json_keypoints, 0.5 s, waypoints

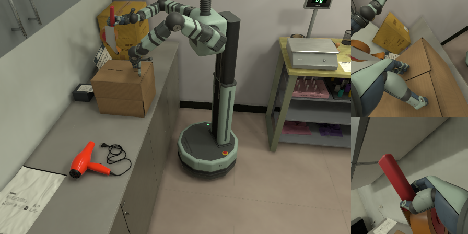R 602 -191 1286, 39 92 -7, 87 -34 34, 16, tips 10 24 104, 18 53 104, 4 51 105, -11 49 102. L 507 58 1065, 0 -4 -100, 4 100 -4, 81, tips 13 8 102, 18 -89 104, 3 -90 105, -10 -90 102. Base. Camera 653 1514 1895, -19 -74 -64, -96 28 -4
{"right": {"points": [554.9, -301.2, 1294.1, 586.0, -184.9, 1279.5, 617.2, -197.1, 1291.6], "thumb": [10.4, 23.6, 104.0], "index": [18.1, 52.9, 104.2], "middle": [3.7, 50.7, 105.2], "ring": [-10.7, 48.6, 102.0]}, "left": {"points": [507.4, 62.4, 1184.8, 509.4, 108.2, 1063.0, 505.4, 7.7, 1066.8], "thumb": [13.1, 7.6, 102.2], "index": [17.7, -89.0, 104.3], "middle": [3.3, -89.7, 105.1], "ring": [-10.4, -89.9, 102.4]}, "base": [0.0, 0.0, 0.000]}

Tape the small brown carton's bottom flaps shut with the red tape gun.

{"right": {"points": [645.0, -216.7, 1310.3, 686.8, -104.1, 1301.6, 703.8, -111.6, 1309.9], "thumb": [16.4, 69.6, 74.0], "index": [17.1, 27.0, 91.2], "middle": [4.2, 32.6, 94.5], "ring": [-9.4, 42.0, 99.4]}, "left": {"points": [508.1, 63.4, 1181.9, 509.6, 109.0, 1060.1, 505.9, 8.5, 1064.0], "thumb": [13.6, 6.6, 103.1], "index": [17.9, -89.0, 104.3], "middle": [2.7, -89.7, 105.5]}, "base": [0.0, -0.2, 0.000]}
